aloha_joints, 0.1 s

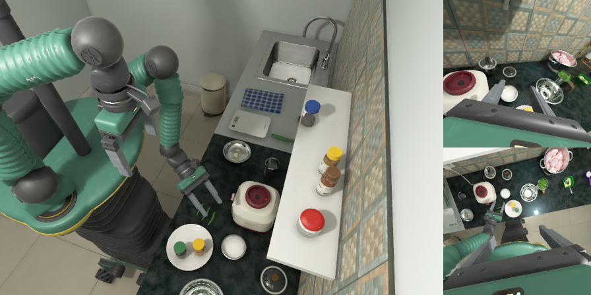R joints 26 2 43 71 -1 107 16, 380 -112 728, 0 0 -100, 0 -100 0, 110. L joints -3 45 17 138 -3 -54 -15, 496 4 290, 71 -38 -60, -47 -88 0, 61. Torso joints 915. Camera 671 -418 1221, -19 59 -79, 95 30 0
[-0.058, 0.786, 0.303, 2.415, -0.051, -0.941, -0.264, 0.55, 0.459, 0.034, 0.753, 1.241, -0.024, 1.875, 0.288, 1.00, 0.915]

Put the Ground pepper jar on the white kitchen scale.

[0.024, 0.631, 0.289, 2.426, -0.033, -0.806, -0.211, 0.63, 0.459, 0.033, 0.753, 1.241, -0.024, 1.876, 0.288, 1.00, 0.915]
